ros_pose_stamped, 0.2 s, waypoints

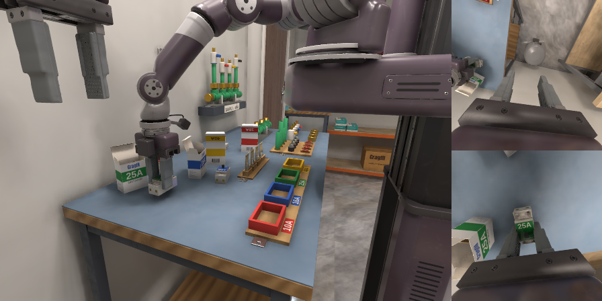R 419 189 889, 0 0 -100, -100 6 0, 31. L 325 429 1114, 0 -1 -100, -5 100 -1, 50. Base. Camera 56 609 1121, 39 -88 -28, -91 -41 0
right_pose: {position: {x: 0.4191, y: 0.1887, z: 0.8886}, orientation: {x: 0.687, y: -0.727, z: 0.000, w: 0.002}}
right_gripper: {position: 0.0306}
left_pose: {position: {x: 0.3246, y: 0.4290, z: 1.1143}, orientation: {x: 0.024, y: -1.000, z: 0.007, w: 0.001}}
left_gripper: {position: 0.0495}
base: {forward: 0.0000, left: 0.0000, turn_left: 0.000}

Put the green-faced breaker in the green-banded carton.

right_pose: {position: {x: 0.4192, y: 0.1848, z: 0.9103}, orientation: {x: 0.663, y: -0.749, z: -0.005, w: -0.002}}
right_gripper: {position: 0.0270}
left_pose: {position: {x: 0.3306, y: 0.4002, z: 1.1099}, orientation: {x: 0.145, y: -0.989, z: 0.036, w: 0.010}}
base: {forward: -0.0002, left: -0.0001, turn_left: 0.000}
